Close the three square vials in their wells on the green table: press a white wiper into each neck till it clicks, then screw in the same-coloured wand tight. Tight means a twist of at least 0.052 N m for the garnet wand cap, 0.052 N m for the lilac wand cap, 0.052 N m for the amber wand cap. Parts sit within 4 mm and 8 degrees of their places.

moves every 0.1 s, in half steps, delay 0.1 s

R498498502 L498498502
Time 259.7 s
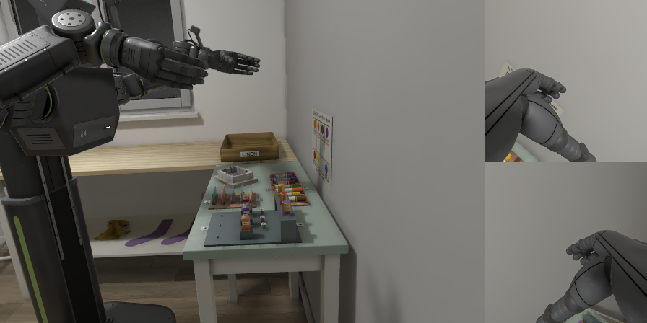C515 R476491393582520553547529417081t513490603i518589604m503590605r489590602l476588586e382513345 L501489476564526427425497434081t513510603i518411604m503411605r489410602l476412586e447489565

B502496502
B507487506
L498500498 B514475511
B521463516
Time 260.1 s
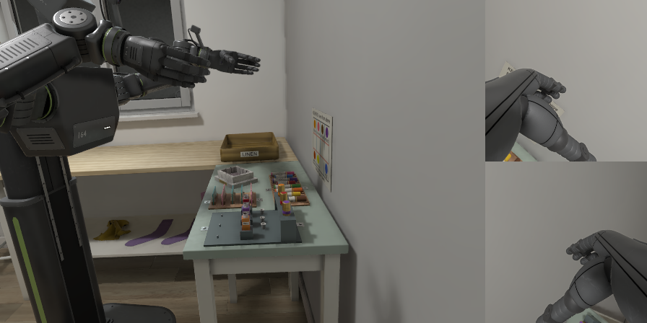C515 R478490393582520554548528417081t513490603i518589604m503590605r489590602l476588586e384513343 L502488475564525428426497433081t513510603i518411604m503411605r489410602l476412586e447489563

B526453520
B529447522
B530445523
B530446523
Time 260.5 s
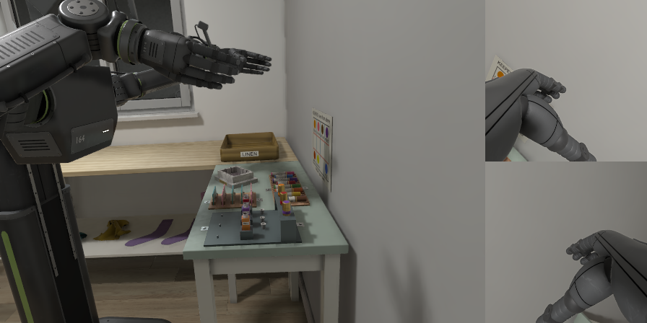C515 R491491376578520559553529420081t513490603i518589604m503590605r489590602l476588586e398513325 L510489460568526432430497429081t513510603i518411604m503411605r489410602l476412586e450489548

B527451522
B523459518
B517470513
B510482508
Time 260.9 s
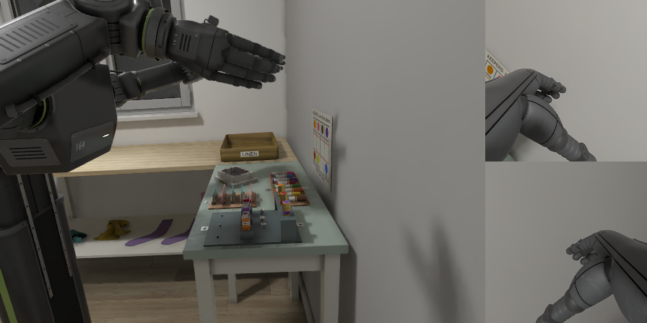C515 R504491363575520563557529423081t513490603i518589604m503590605r489590602l476588586e416513305 L519489448572526436434497425081t513510603i518411604m503411605r489410602l476412586e452489532

hold
hold
hold
hold
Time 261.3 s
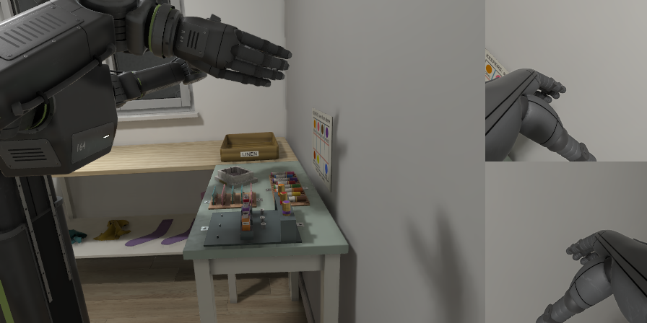C515 R506491362574520564558529424081t513490603i518589604m503590605r489590602l476588586e420513301 L519489447573526437435497424081t513510603i518411604m503411605r489410602l476412586e453489529

hold
hold
hold
hold
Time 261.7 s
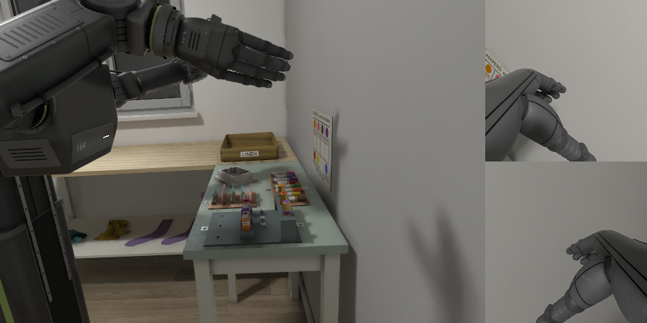C515 R506491362574520564558529424081t513490603i518589604m503590605r489590602l476588586e419513301 L520489447573526437435497424081t513510603i518411604m503411605r489410602l476412586e453489528

hold
Lm500503500
Li498500500m500520498r500513501l500504502
Li496500500m501543483r500537494l502524506
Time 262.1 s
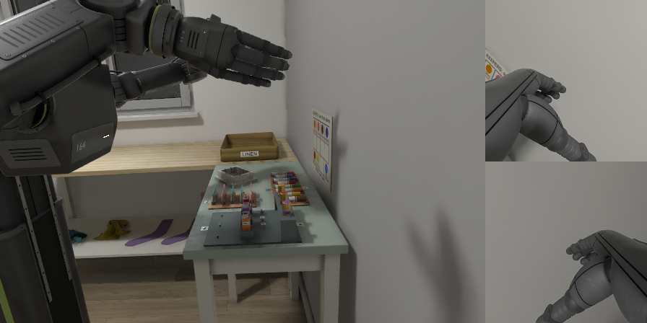C515 R506491362574520564558529424081t513490603i518589604m503590605r489590602l476588586e419513301 L519489447573526437435497424081t513510603i518411604m503412605r489410602l476412586e453489528

Li496500500m502547463r502553471l505549493
Li497500500m501531463r502542456l506550470
Lm501512476l504530460
Lr501504482
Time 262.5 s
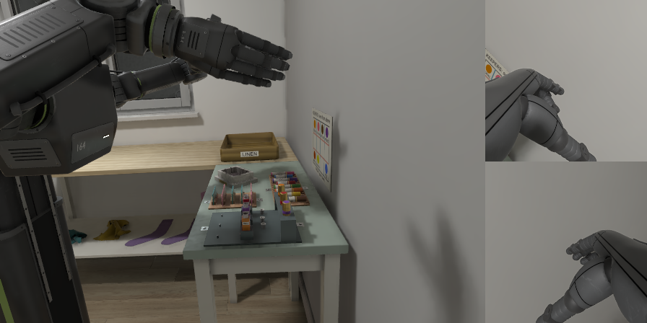C515 R506491362574520564558529424081t513490603i518589604m503590605r489590602l476588586e419513301 L519489447573526437435497424061t513510603i513411604m505462570r491466569l482466571e453489528

Lm500501495l500500490
Lt500499500i500501500r500500496l500500496
L496506502506502502500t500493501i500506501
L494516504516506507500t500488501i500512501
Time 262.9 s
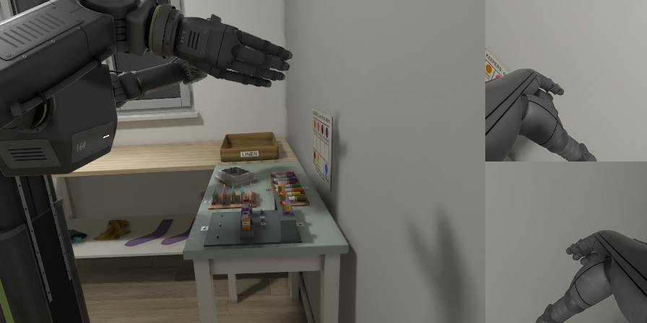C515 R506491362574520564558529424081t513490603i518589604m503590605r489590602l476588586e419513301 L519489447573526437435497424060t513510603i513412604m505463563r492467559l482468552e453489528

L492530506529512512500t500485501i500515501
L487544509539518516500t500487500i500514500
L485556511549522519500t500488500i500513500
L483564511555528521500t500487500i500512500e481492517
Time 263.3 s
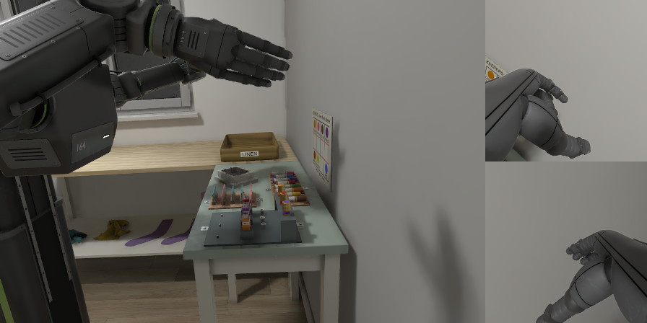C515 R506491362574520564558529424081t513490603i518589604m503590605r489590602l476588586e419513301 L518494448567540437430504429035t513494605i513429605m505463562r492467556l482468550e452489529

L483568511559532521500t500487500i500512500
L483570509561536521500t500490500i500505500
L483572509559540521500t500498500i500505500
L483574509557544521500t500497500
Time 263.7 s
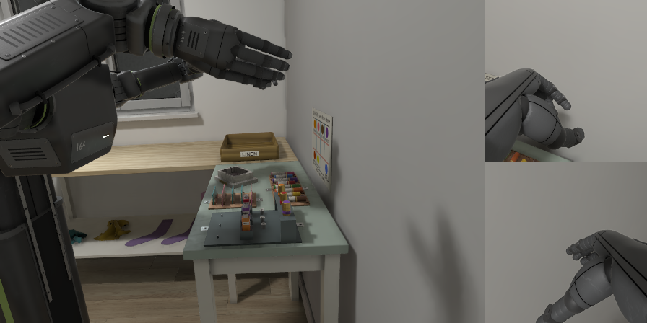C515 R506491362574520564558529424081t513490603i518589604m503590605r489590602l476588586e419513301 L515506450550566444418516445016t513480605i513440605m505464562r492467556l482468550e449488532

L483574509555546521500t500495499i500507499r500499499
L483574509553548519500t500499500i499501500
L483572509551552517500t500494499i500505499e494498504
L483572509549554515500t500501500i500498500
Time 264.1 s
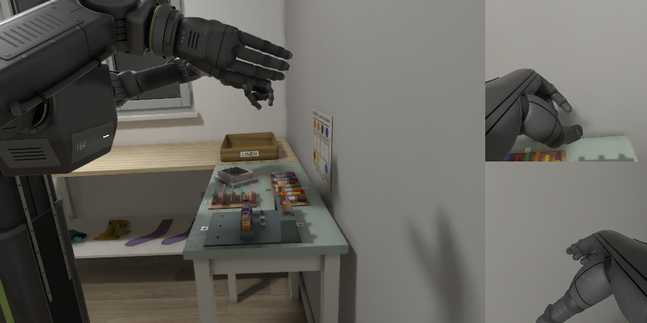C515 R506491362574520564558529424081t513490603i518589604m503590605r489590602l476588586e419513301 L513517451532584455407519469011t513477604i513445605m505464562r492466555l482468550e448489534

L482572507547556513500i500499500
L482572507543558510500
L484570507542560508500
L484570507540562506500
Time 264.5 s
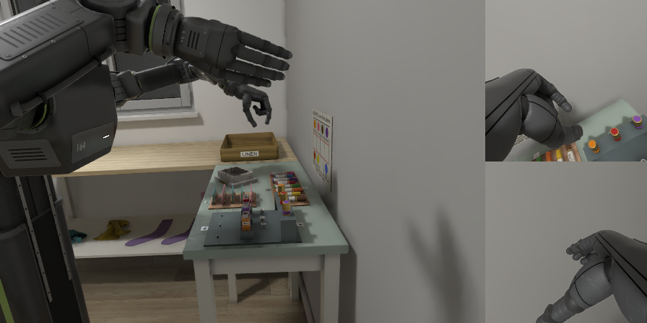C515 R506491362574520564558529424081t513490603i518589604m503590605r489590602l476588586e420513301 L510529453514595472401515503012t513478604i513444605m505463562r492466555l482468550e447489534

L482568507536566504500
L482568507534566504500e504506498
L482566507530568502500e504506498
L482566507528568498500
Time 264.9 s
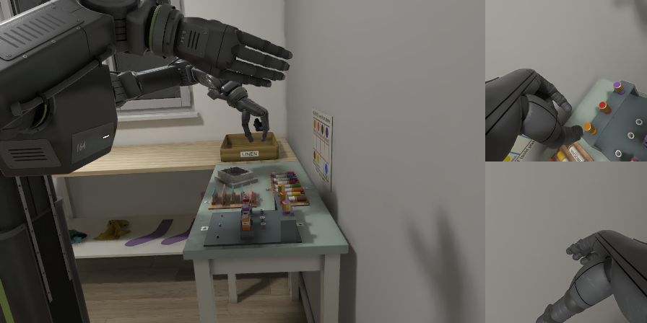C515 R506491362574520564558529424081t513490603i518589604m503590605r489590602l476588586e420513301 L507542454504600491410507543012t513478604i513444605m505463562r492466555l482468550e447491535

L480564507524570495500
L479564509521570491500
L481558509517566491500
L484550507513558489500
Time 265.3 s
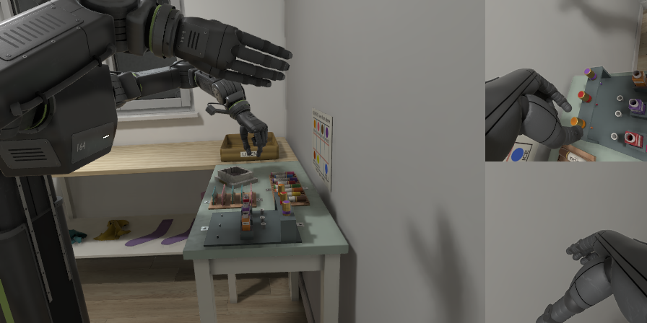C515 R506491362574520564558529424081t513490603i518589604m503590605r489590602l476588586e420513301 L504552456505600503433501574012t513478604i513444605m505463562r492466555l482468550e448493535

L488538505509544490500
L490526503506532492500
hold
L494506502502510498500
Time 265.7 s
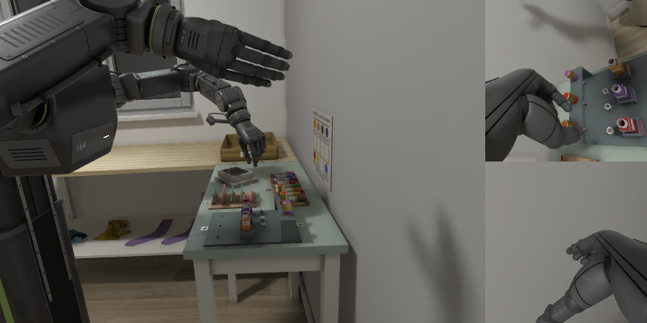C515 R506491362574520564558529424081t513490603i518589604m503590605r489590602l476588586e420513301 L503558457511599506453500588012t513478604i513444605m505463562r492466555l482468550e448496535

hold
hold
hold
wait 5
L500518500500508496500
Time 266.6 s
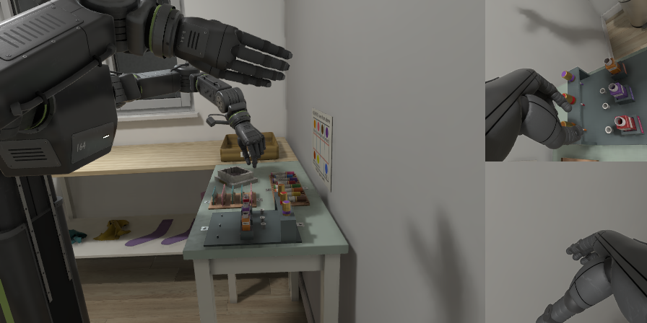C515 R506491362574520564558529424081t513490603i518589604m503590605r489590602l476588586e420513301 L502559457512599506455500589012t513478604i513444605m505463562r492466555l482468550e448497535

L504542498502516492500e510512493
L510574499505526486500e519528485
L516600497505534484500e525538479
L518612497505540480500
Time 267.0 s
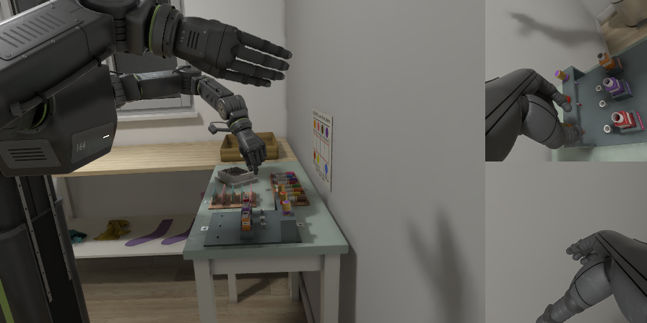C515 R506491362574520564558529424081t513490603i518589604m503590605r489590602l476588586e420513301 L503564457516599506461500592012t513478604i513444605m505463562r492466555l482468550e449498534

L518614497505540480500
L514598499505534482500
L510576499503526486500
L504546500
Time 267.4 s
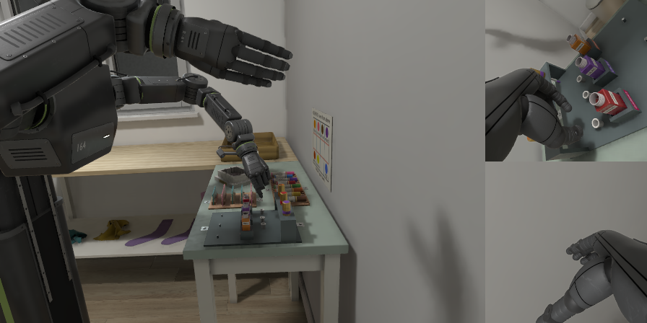C515 R506491362574520564558529424081t513490603i518589604m503590605r489590602l476588586e420513301 L507583456528596505483500599012t513478604i513444605m505463562r492466555l482468550e453506531

hold
hold
hold
hold
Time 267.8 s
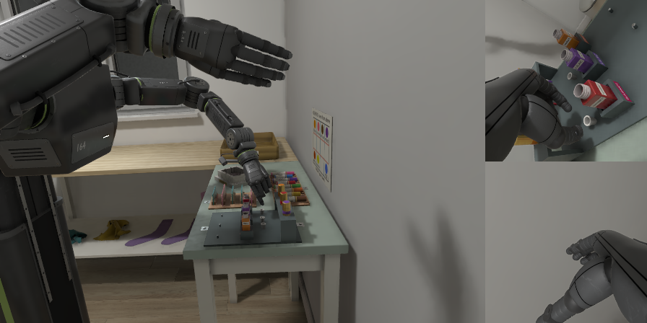C515 R506491362574520564558529424081t513490603i518589604m503590605r489590602l476588586e419513301 L508587456530595503488500599012t513478604i513444605m505463562r492466555l482468550e454510529

L500506500
L500516500
L500524500
L498530500
L498530500
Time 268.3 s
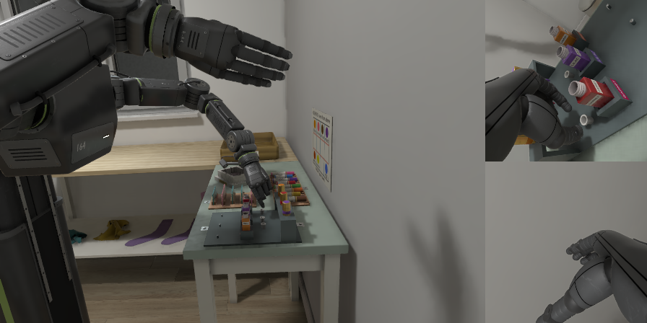C515 R506491362574520564558529424081t513490603i518589604m503590605r489590602l476588586e419513301 L508589456530595503488500599012t513478604i513444605m505463562r492466555l482468550e454511529

L498526502
L498520500
L498514500
hold
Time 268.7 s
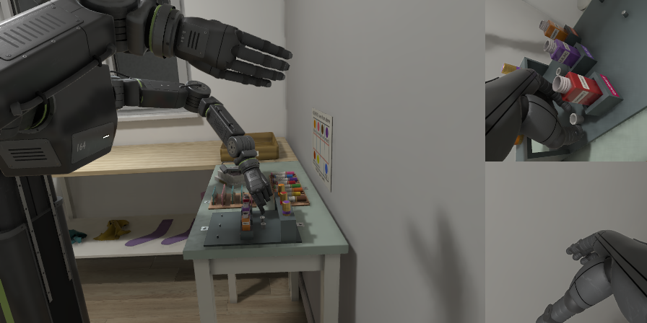C515 R506491362574520564558529424081t513490603i518589604m503590605r489590602l476588586e419513301 L508594456530595503488500599012t513478604i513444605m505463562r492466555l482468550e455513528

hold
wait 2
Lt500496500i500504500
hold
Lt500496500
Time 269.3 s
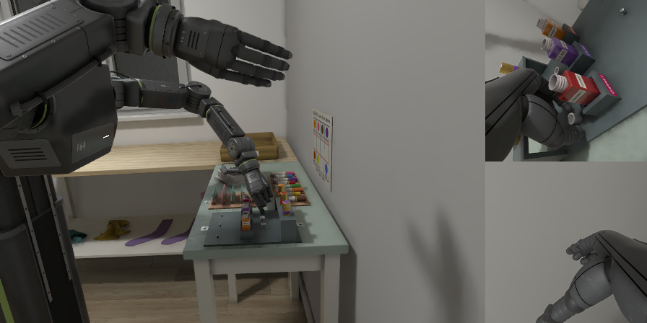C515 R506491362574520564558529424081t513490603i518589604m503590605r489590602l476588586e419513301 L509595456530595504488500599012t513478604i513444605m505463562r492466555l482468550e455514527

Lt500496500i500504500
Li500504500
Lt500497500i500504500
Lt499500500i500502500
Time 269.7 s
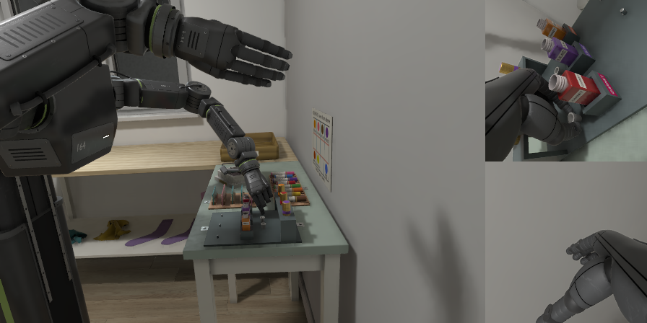C515 R506491362574520564558529424081t513490603i518589604m503590605r489590602l476588586e419513301 L509595456530595504488500599005t513473604i513449605m505463562r492466555l482468550e455514527

Lt500499499m500500499l501499499
Lt500497499i500503499m500500498r500500499
Lr500500498l500499498
hold
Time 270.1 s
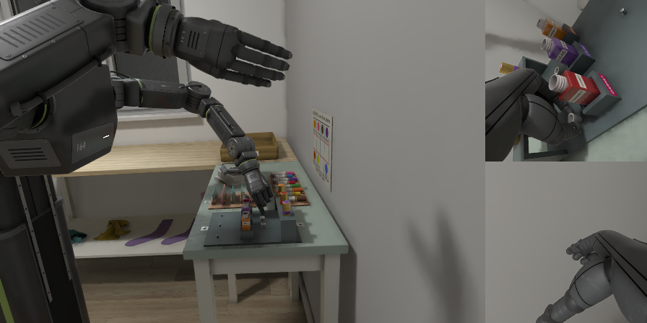C515 R506491362574520564558529424081t513490603i518589604m503590605r489590602l476588586e419513301 L509595456530595504488500599004t513473604i513450606m505463562r492466555l482467549e455514527

Lm500500499l500500499
hold
hold
L494484502e502486500
L488466501
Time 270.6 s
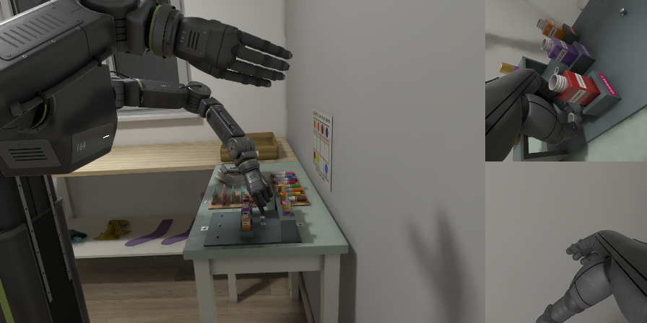C515 R506491362574520564558529424081t513490603i518589604m503590605r489590602l476588586e419513301 L509595456530595504488500599004t513473604i513450605m505463560r492466553l482467548e455514527

L480436501
L470414500
L458402498
L450406497
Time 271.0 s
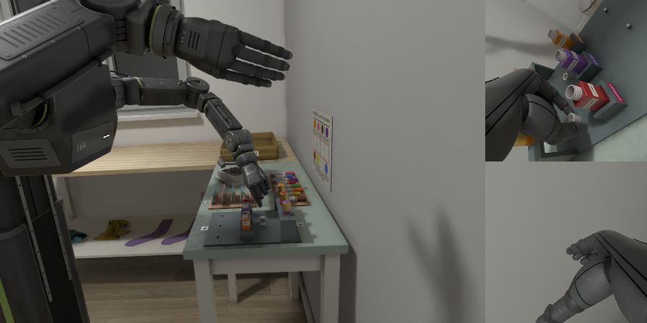C515 R506491362574520564558529424081t513490603i518589604m503590605r489590602l476588586e419513301 L506587456530595504488500599004t513473604i513450605m505463560r492466553l482467548e453509530

L448438495
L454474495
L468498496
hold
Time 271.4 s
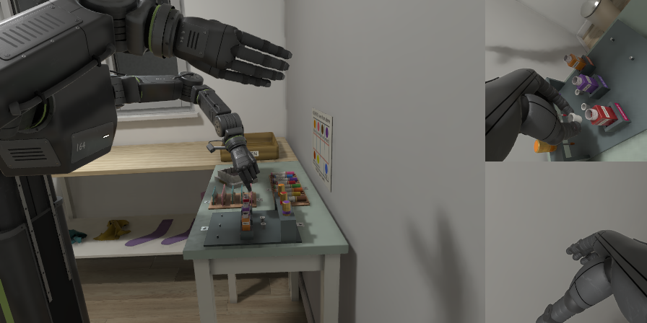C515 R506491362574520564558529424081t513490603i518589604m503590605r489590602l476588586e419513301 L499576455531595504488500599004t513473604i513450605m505463560r492466553l482467548e449504535

Le504496498
hold
hold
hold
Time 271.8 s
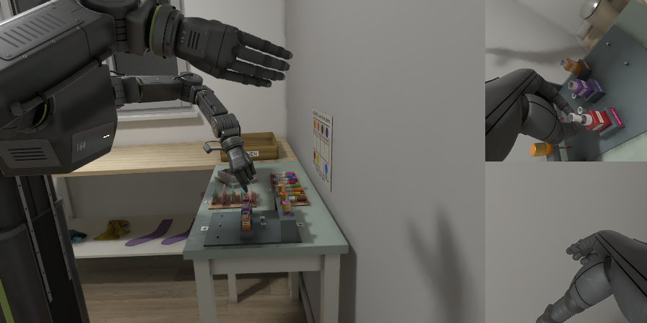C515 R506491362574520564558529424081t513490603i518589604m503590605r489590602l476588586e419513301 L497577455530595504488500599004t513473604i513450605m505463560r492466553l482467548e448504535

hold
L498502500
L498504500498500498500
L498508500496500498500
L498510502
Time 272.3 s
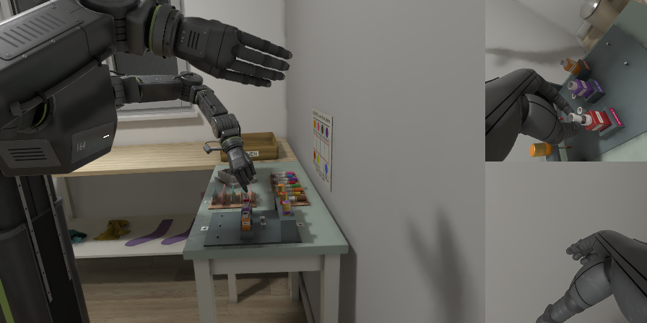C515 R506491362574520564558529424081t513490603i518589604m503590605r489590602l476588586e419513301 L497577455530595503488500599004t513473604i513450605m505463560r492466553l482467548e448504535

L498512502496500500500
L498514502496500500500
L498516500
L498514500
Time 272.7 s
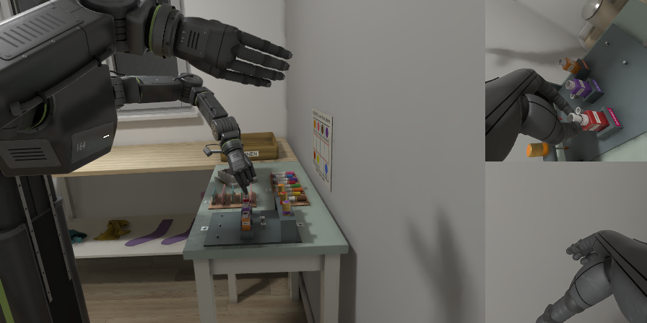C515 R506491362574520564558529424081t513490603i518589604m503590605r489590602l476588586e419513301 L497579455531595501488503599004t513473604i513450605m505463560r492466553l482467548e448506536

hold
L498504500
hold
hold
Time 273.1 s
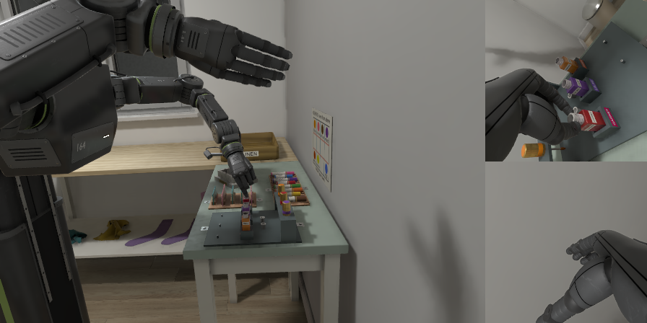C515 R506491362574520564558529424081t513490603i518589604m503590605r489590602l476588586e419513301 L497581455531595501488503599004t513473604i513450605m505463560r492466553l482467548e448507535

hold
Lt500499500i500501500
Lt500501500i500501500
Li500499500
Lt500502500i500498500
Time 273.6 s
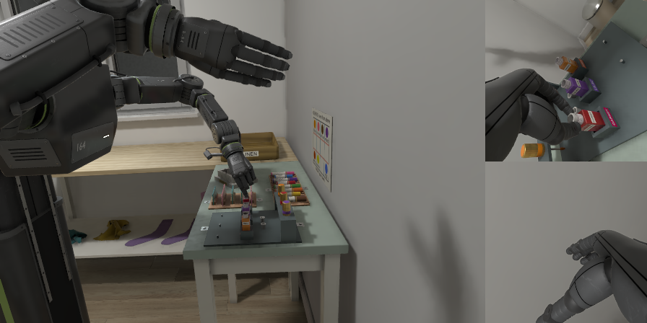C515 R506491362574520564558529424081t513490603i518589604m503590605r489590602l476588586e419513301 L497581455531595501488503599005t513474604i513450606m505463560r492466553l482467548e448507535

Lt500502500i500497500
Lt500503500i499496500
Li499495500m500500501r500500501l500500501
Lt500502500
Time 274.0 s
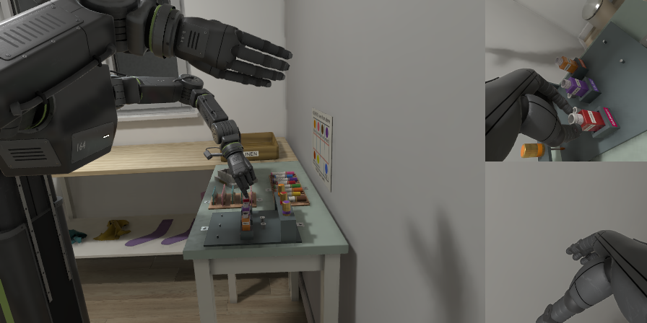C515 R506491362574520564558529424081t513490603i518589604m503590605r489590602l476588586e419513301 L497581455531595501488503599009t513476604i513447605m505463560r492466553l482467548e448507535

Li500497500m500500502r500500502
Ll500500501
L500494500500500506500
L502486502501500516500
L504480496500502528500
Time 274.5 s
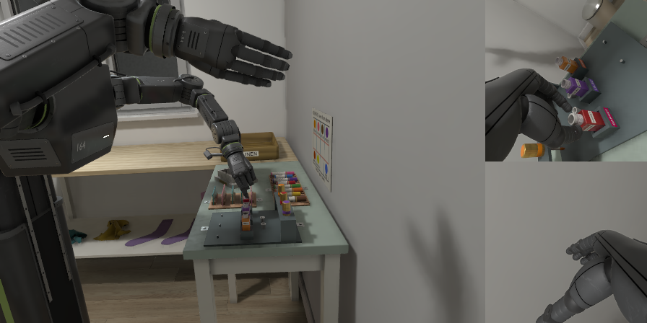C515 R506491362574520564558529424081t513490603i518589604m503590605r489590602l476588586e419513301 L497581455530595501488503599012t512478604i513444605m505463562r492466555l482467549e448507535

L505480488500502534500
L505486480498502538500
L505494474498500538500
L503502476498500532500
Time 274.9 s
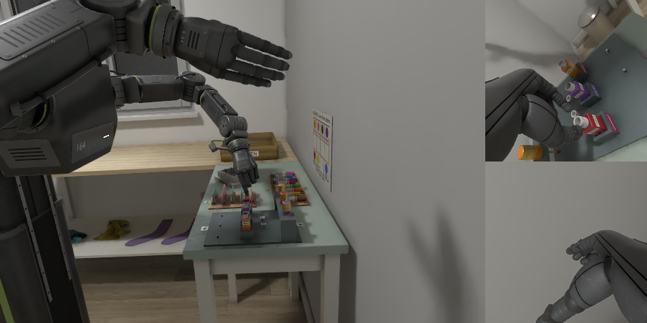C515 R506491362574520564558529424081t513490603i518589604m503590605r489590602l476588586e419513301 L497579454515599501488501599012t512478604i513444605m505463562r492466555l482467550e452505532

L501510484
L498514492499500510500
L496518498e506508492
L496520500e504506494
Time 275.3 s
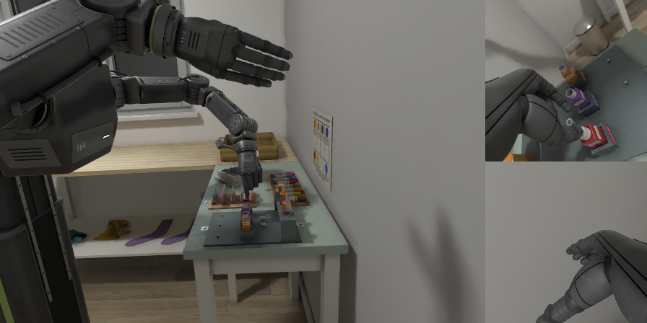C515 R506491362574520564558529424081t513490603i518589604m503590605r489590602l476588586e419513301 L498580451501600500488500599012t513478604i513444605m505463562r492466555l482467550e455507528

L498524502e504508494
L498528502
L498532502t502500501
hold
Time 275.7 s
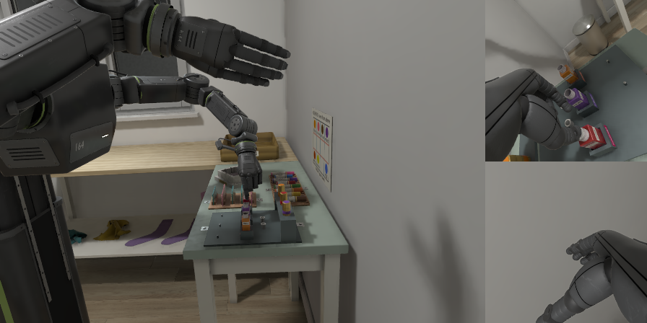C515 R505491362574520564558529424081t513490603i518589604m503590605r489590602l476588586e419513301 L498580450500600500488500599012t511478604i513444605m505463562r492466555l482467550e456507527

L498530504
L498530504
hold
Lt502500502
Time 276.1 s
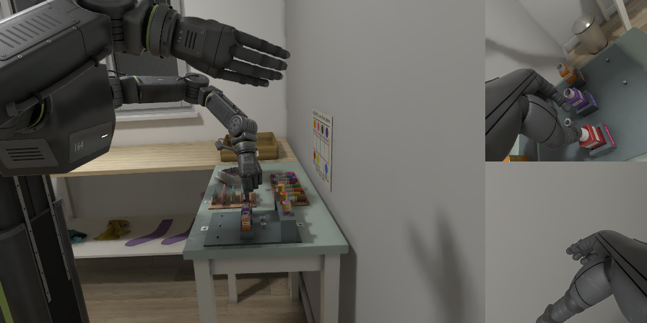C515 R505491362574520564558529424081t513490603i518589604m503590605r489590602l476588586e420513301 L498580450501600502488498599012t512478604i513444605m505463562r492466555l482467550e456506527

hold
L498528504496502502500
L500514502496504502500
L504498498496508500500t503501501
L519484487496518498500
L536476474494528494500
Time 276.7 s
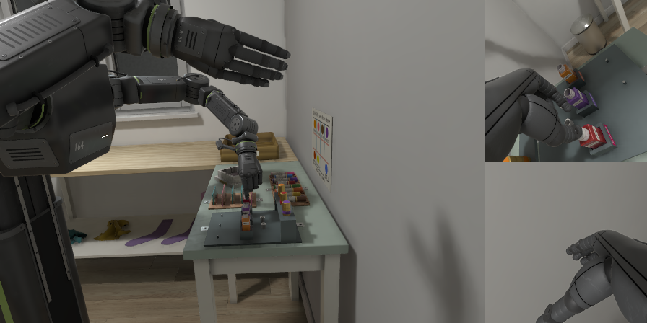C515 R505491362574520564558529424081t513490603i518589604m503590605r489590602l476588586e420513301 L498580450500600502489498599012t513478605i513444605m505463562r492466555l482467550e456507527

L546486463497536490500
L552508459497540488500t494497499
L538540468497542488500t497498499
L523562479497540490500e525552447
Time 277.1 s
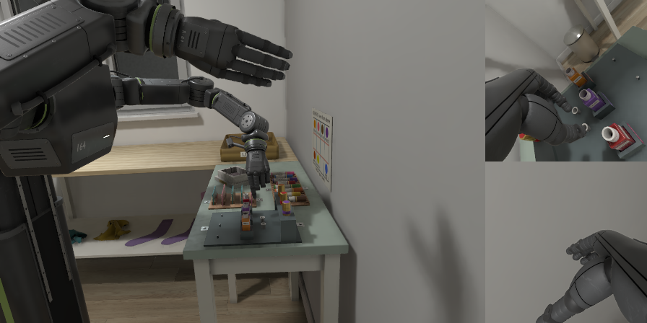C515 R506491362574520564558529424081t513490603i518589604m503590605r489590602l476588586e420513301 L505578445504600500506500600013t515479606i513444605m505463562r492466555l482467550e461510521

L508564492499534490500
L502554498498528492500t499500500
L498534500
hold
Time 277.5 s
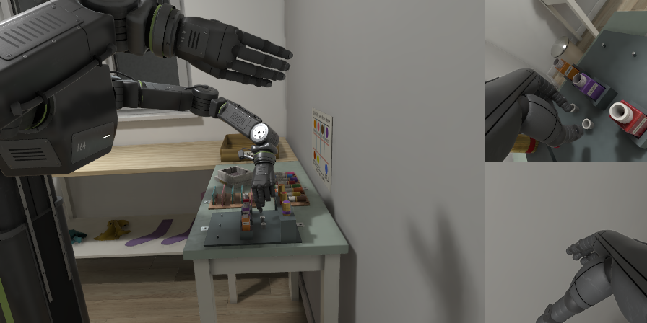C515 R506491362574520564558529424081t513490603i518589604m503590605r489590602l476588586e419513301 L508588443509600497526500597012t513478605i513444605m505463562r492466555l482467550e464517514

hold
hold
hold
L498508502
L498518502
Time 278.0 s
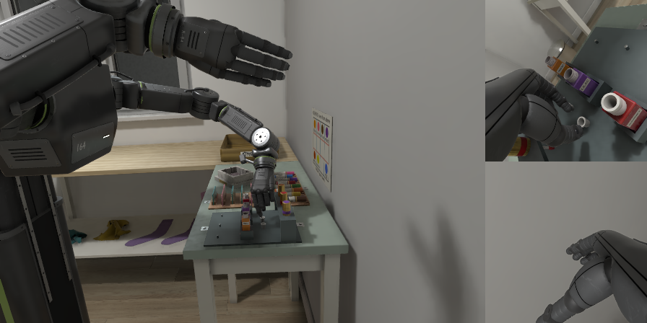C515 R506491362574520564558529424081t513490603i518589604m503590605r489590602l476588586e419513301 L508590443510599497530500596012t513478605i513444605m505463562r492466555l482467550e464519513

L498524502
L498524502
L498520502
L498516502
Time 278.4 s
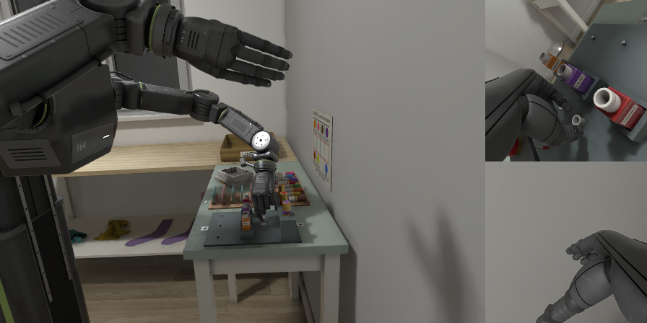C515 R506491362574520564558529424081t513490603i518589604m503590605r489590602l476588586e419513301 L508592443510599497530500596012t513478605i513444605m505463562r492466555l482467550e464521513

hold
hold
hold
hold
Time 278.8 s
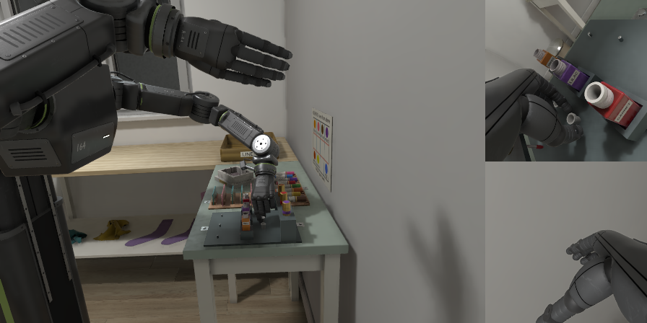C515 R506491362574520564558529424081t513490603i518589604m503590605r489590602l476588586e419513301 L508595443510599497530500596012t513478605i513444605m505463562r492466555l482467550e463522512

Lt500496500i500503500
Lt500494500i500505500
Lt500494500i500505500
Lt500494500i501506500
Lt500494500i501506500
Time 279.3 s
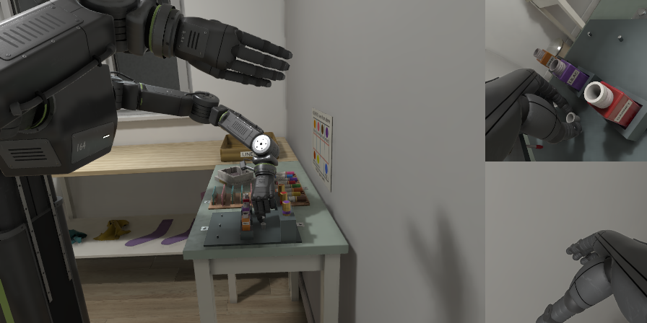C515 R506491362574520564558529424081t513490603i518589604m503590605r489590602l476588586e419513301 L508595443510599497530500596005t513473605i513447606m505463562r492466555l482467550e463522512

Lt500497499i500503499
Lm500500499r500500499l501500499
Lm500500498
Lr500500498
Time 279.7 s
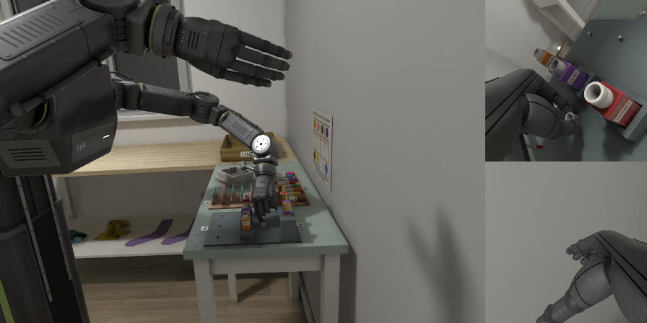C515 R506491362574520564558529424081t513490603i518589604m503590605r489590602l476588586e419513301 L508595443510599497530500596003t513472605i513449606m505463562r492466555l482467550e463522512

hold
hold
L494484502
L488466501
L480436501e497458524
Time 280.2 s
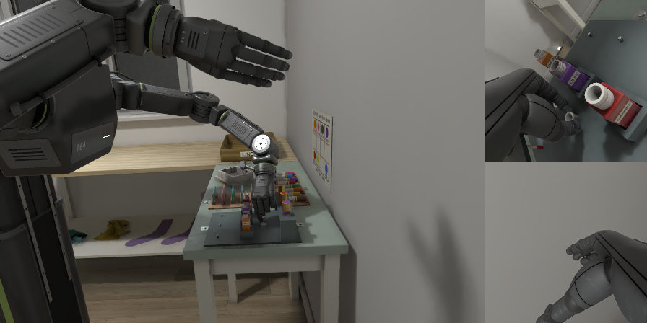C515 R506491362574520564558529424081t513490603i518589604m503590605r489590602l476588586e419513301 L508594443510599497530500596003t513472605i513449605m505463560r492466553l482467549e463522512

L472412500e492444534
L458402496e492436534
L449408489
L449442483
